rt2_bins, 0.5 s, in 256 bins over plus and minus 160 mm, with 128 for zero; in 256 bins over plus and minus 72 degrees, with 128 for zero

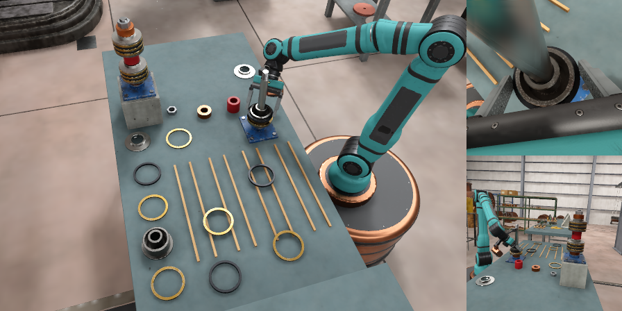R 445 -183 99, 43 56 -71, 80 -60 0, 97. Camera 890 746 1111, -22 -58 -79, -95 30 4

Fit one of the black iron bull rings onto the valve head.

0 128 128 122 128 128 128 65
